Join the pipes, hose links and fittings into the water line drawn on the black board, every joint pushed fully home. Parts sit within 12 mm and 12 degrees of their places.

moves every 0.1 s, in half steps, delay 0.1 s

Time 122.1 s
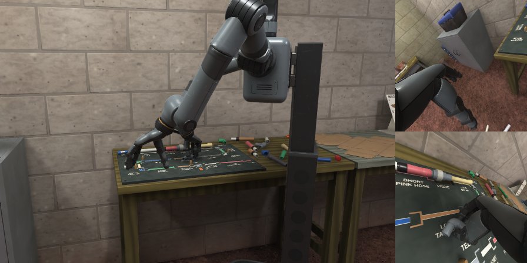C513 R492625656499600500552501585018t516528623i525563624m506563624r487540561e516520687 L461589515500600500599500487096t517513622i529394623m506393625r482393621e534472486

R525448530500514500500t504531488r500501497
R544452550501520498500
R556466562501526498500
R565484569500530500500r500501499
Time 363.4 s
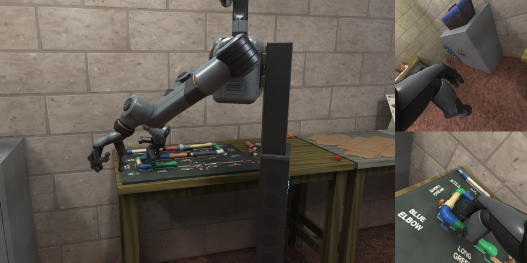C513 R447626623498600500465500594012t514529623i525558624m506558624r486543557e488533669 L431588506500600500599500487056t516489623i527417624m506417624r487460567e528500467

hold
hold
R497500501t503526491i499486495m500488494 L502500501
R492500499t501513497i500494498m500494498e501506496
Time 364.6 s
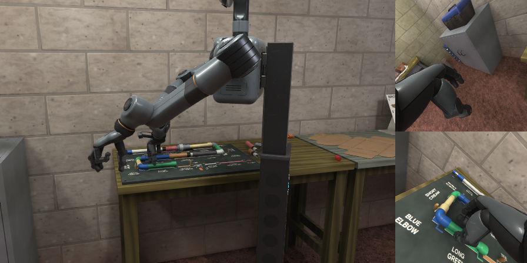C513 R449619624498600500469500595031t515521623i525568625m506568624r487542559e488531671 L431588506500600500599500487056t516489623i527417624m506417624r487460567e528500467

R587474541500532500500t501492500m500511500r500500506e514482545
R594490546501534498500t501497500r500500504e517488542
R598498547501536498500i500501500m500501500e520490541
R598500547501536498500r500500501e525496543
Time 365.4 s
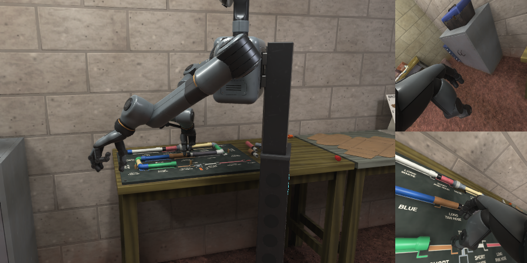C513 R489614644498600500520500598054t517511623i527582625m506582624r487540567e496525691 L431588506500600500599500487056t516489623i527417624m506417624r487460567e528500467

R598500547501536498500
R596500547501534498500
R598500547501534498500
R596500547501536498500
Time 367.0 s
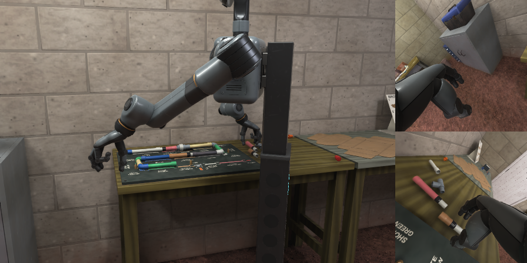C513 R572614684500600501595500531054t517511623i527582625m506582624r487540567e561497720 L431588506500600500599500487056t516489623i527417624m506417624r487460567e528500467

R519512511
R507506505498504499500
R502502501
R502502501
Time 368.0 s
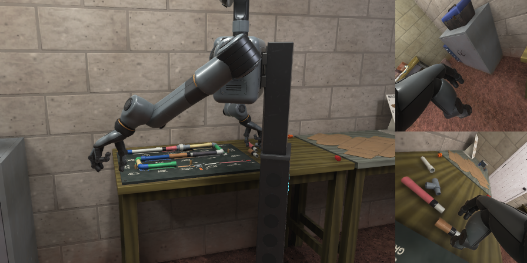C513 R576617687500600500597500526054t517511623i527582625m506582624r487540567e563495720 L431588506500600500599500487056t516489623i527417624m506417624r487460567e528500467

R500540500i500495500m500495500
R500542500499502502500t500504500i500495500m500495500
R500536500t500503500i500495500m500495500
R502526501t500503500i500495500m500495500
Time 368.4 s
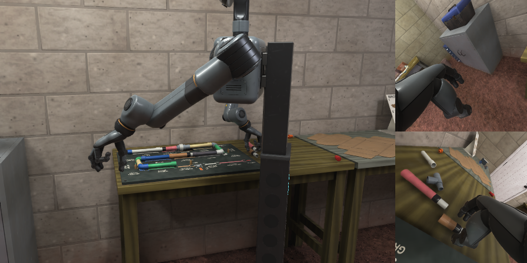C513 R575625686499600500597501524042t517517623i526576625m506576624r487540567e559504720 L431588506500600500599500487056t516489623i527417624m506417624r487460567e528500467

R500516500t500503500i500495500m500495500
R501508498t500504500i499495500m500495500
R500504500i499495500m500495500
Rt500504500i499494500m500495500
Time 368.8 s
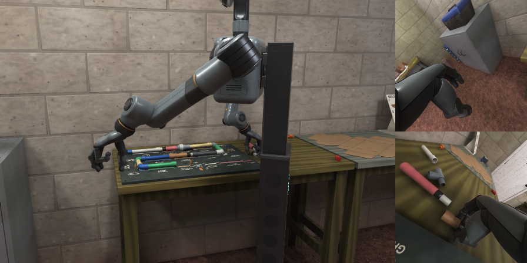C513 R576629686499600500597501524032t517521623i526569625m506569624r487540567e558507720 L431588506500600500599500487056t516489623i527417624m506417624r487460567e528500467

Rt500504500i499494500m500495500
Rt500504500i499494500m500495500
Rt500501500i499494500m500495500
Rt500505499i500496499m500498499
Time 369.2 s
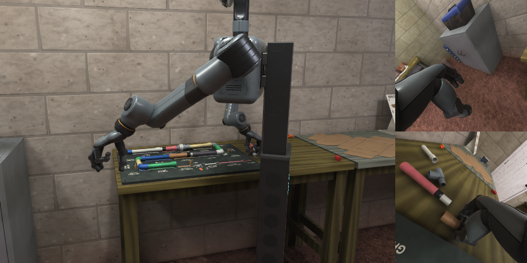C513 R575629686499600500597501524022t517524623i525563625m506564625r487540567e558508720 L431588506500600500599500487056t516489623i527417624m506417624r487460567e528500467

Rt501518496i499492497m500494497r500500498
Rt503530490i499487494m500489494r500500497
Rt504533488i499485494m500487494r500500497
Rt504533488i499483494m500485494r500500497
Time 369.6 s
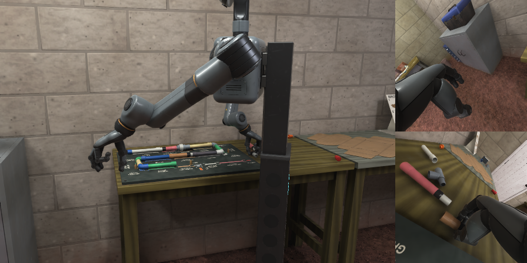C513 R575629686499600500597501524019t516526623i525561625m506562624r487540565e558508720 L431588506500600500599500487056t516489623i527417624m506417624r487460567e528500467

Rt504532488r500500497
Rr500500497
R500496500r500500497
R495472496500504500500
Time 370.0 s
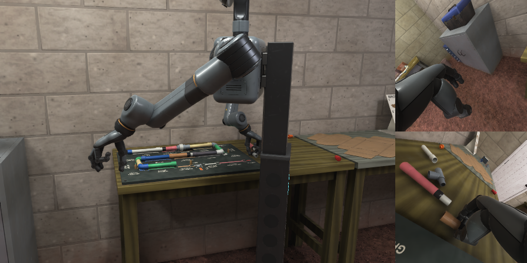C513 R575629686499600500597501524018t516527623i525561625m506561624r487540561e558507720 L431588506500600500599500487056t516489623i527417624m506417624r487460567e528500467

R486446493500508500500t505532488r500501497
R465436479500518500500
R446440468501528498500
R431456461501534498500r500501499
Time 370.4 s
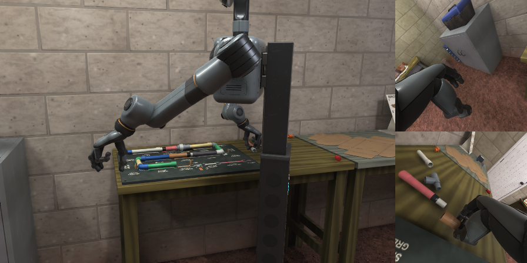C513 R572620684499600500599501517018t516526623i525561625m506561624r487541558e561499720 L431588507500600500599500487056t516489623i527417624m506417624r487460567e528500467

R425476459500536500500
R424490456500538500500
R424496458500538500500
R426500457500538500500
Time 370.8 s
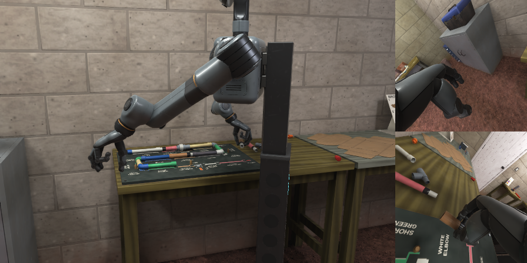C513 R556613675500600501599500490018t516526623i525561625m506561624r487542557e558499721 L431588506500600500599500487056t516489623i527417624m506417624r487460567e528500467

R428502458499538502500
R428500458499538502500
R426500457500538500500e462522499
R426502457500538500500
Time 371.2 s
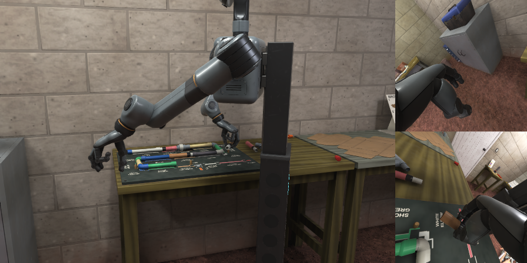C513 R540613665500600501592500461018t516526623i525561625m506561624r487542557e550505721 L431588506500600500599500487056t516489623i527417624m506417624r487460567e528500467

R427502459499538502500
R427500459499536502500
R428500458499536502500
R428500458500538500500
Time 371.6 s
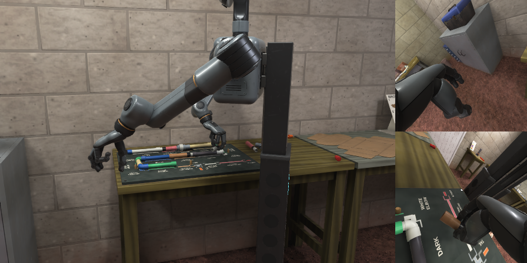C513 R523613656500600501577500437018t516526623i525561625m506561624r487542557e543510720 L431588506500600500599500487056t516489623i527417624m506417624r487460567e528500467

R426500457500538500500
R426502457499538502500
R428502458499538502500
R429506460499536502500
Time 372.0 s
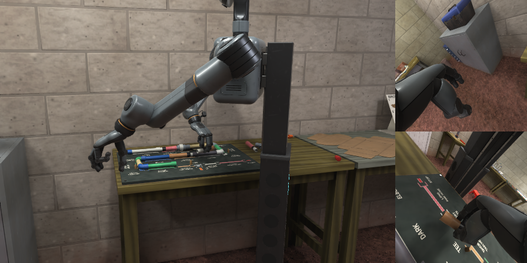C513 R507613646501600500556500417018t516526623i525561625m506561624r487542557e536516718 L431588506500600500599500487056t516489623i527417624m506417624r487460567e528500467

R436512465499532502500
R456522474499524502500
R476530485501514503500
R489524494
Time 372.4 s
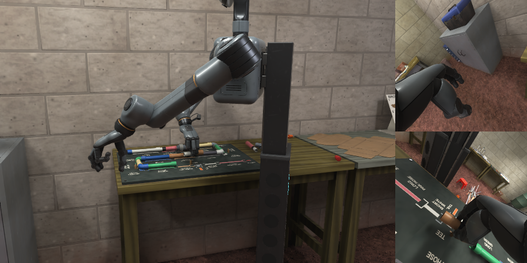C513 R494616639501600500534500406018t516526623i525561625m506561624r487542557e530522715 L431588506500600500599500487056t516489623i527417624m506417624r487460567e528500467

R496512499500502500500
R501506498
R500502500
R500500500
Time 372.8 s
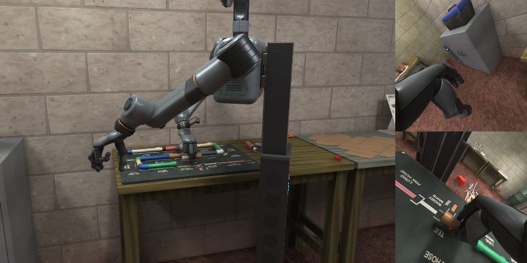C513 R492619637500600500531500405018t516526623i525561625m506561624r487542557e529525714 L431588506500600500599500487056t516489623i527417624m506417624r487460567e528500467

hold
hold
R494506494499512502500
R486514486499522504500
R483516483498526506500
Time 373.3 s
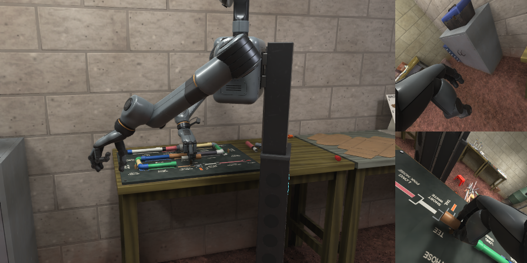C513 R491620637500600500528500404018t516526623i525561625m506561624r487542557e529525714 L431588506500600500599500487056t516489623i527417624m506417624r487460567e528500467

R484516484498526506500
R489516488499516504500
R492516493
R497514497
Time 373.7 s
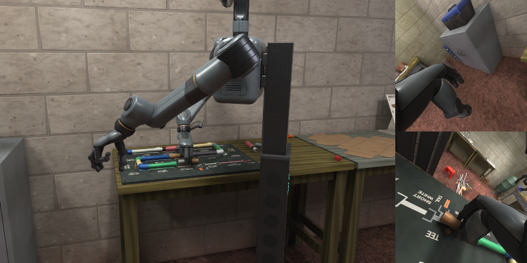C513 R488624634496600499511500401018t516526623i525561625m506561624r487542557e530528713 L431588506500600500599500487056t516489623i527417624m506417624r487460567e528500467

R500510500t506532487
hold
hold
hold
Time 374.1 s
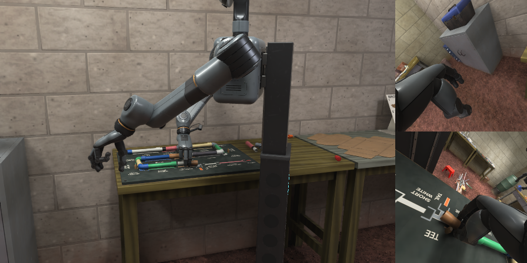C513 R487626633496600499511500401018t517527623i525561625m506561624r487542557e529529712 L431588506500600500599500487056t516489623i527417624m506417624r487460567e528500467

hold
R500502500
R500504500
hold
R500504500
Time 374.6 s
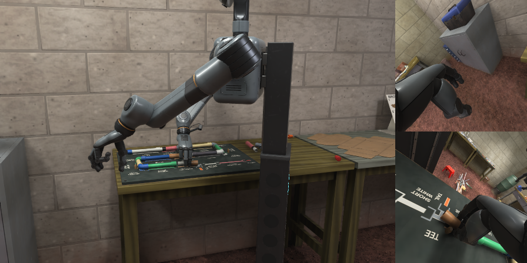C513 R487626633496600499511500401018t518527623i525561625m506561624r487542557e529529712 L431588506500600500599500487056t516489623i527417624m506417624r487460567e528500467

Rt503532488
hold
hold
R496502499501496503500
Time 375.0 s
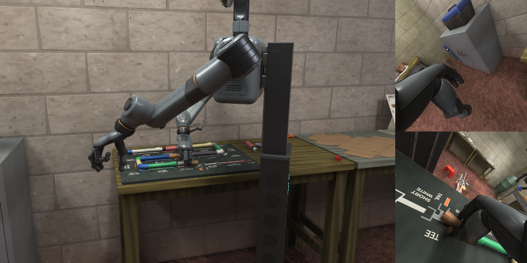C513 R487626633496600499511500401018t518527623i525561625m506561624r487542557e529529712 L431588506500600500599500487056t516489623i527417624m506417624r487460567e528500467

R492500499501492504500
R488500498
R484502498
R482502498
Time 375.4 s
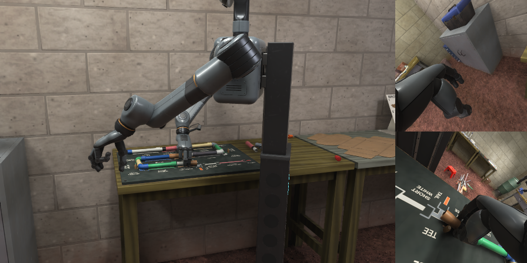C513 R486626633494600499515500401018t517527623i525561625m506561625r487542557e528530711 L431588506500600500599500487056t516489623i527417624m506417624r487460567e528500467

R482502498
R485502499
hold
hold
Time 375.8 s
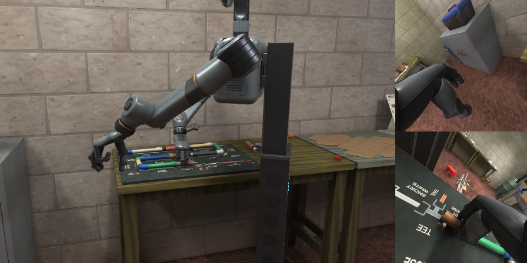C513 R483626632495600499515500401018t517527623i525561625m506561625r487542557e526531710 L432588506500600500599500487056t516489623i527417624m506417624r487460567e528500467

hold
R493502502500494500500t501517496i499491497m500493497
R489500502500490500500t500499500i500499500m500499500
Ri500501500m500501500
